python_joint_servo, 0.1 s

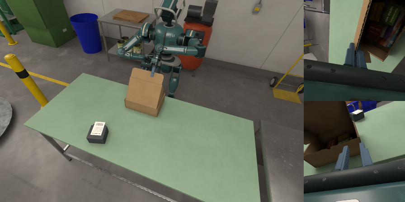R joints 60 36 -120 139 -35 -114 110, 364 -133 979, 98 -5 -21, -7 -99 -8, 26. L joints 104 23 -94 104 61 -82 -6, 542 36 1128, 66 0 -75, -75 0 -66, 2. Torso joints 447. Base. Camera 1429 353 1857, -64 -23 -74, -36 93 2
right.servo_j([1.047, 0.625, -2.102, 2.427, -0.614, -1.995, 1.922])
right.gripper.move(0.026)
left.servo_j([1.812, 0.393, -1.648, 1.814, 1.068, -1.432, -0.097])
left.gripper.move(0.002)
torso.move(0.447)
base.move(0.000, 0.000, 0.000)

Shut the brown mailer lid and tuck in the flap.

right.servo_j([1.047, 0.624, -2.102, 2.427, -0.614, -1.996, 1.922])
left.servo_j([1.801, 0.407, -1.698, 1.929, 0.894, -1.446, 0.031])
left.gripper.move(0.000)
